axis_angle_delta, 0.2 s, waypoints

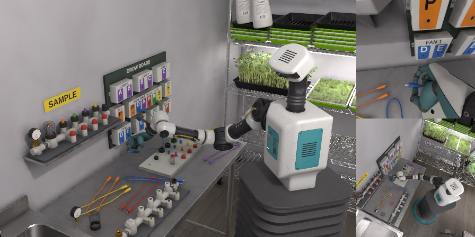R 547 -490 88, 45 35 -82, 38 -91 -18, 1, tips 16 34 106, 23 55 108, 7 45 63, -10 43 56, -22 41 51. Base. Camera 709 1118 975, -22 -89 -40, -97 23 0

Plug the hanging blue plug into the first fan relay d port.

position: 0.1 -1.5 0.6; rotation: 0.36 0.05 -0.93 15.0; gripper: 0.0; thumb: 0.3 1.3 -0.7; index: -0.2 -1.1 -0.7; middle: 0.0 0.0 0.1; ring: 0.0 -0.1 0.0; little: 0.1 -0.1 0.1
base: 0.0 0.0 0.0
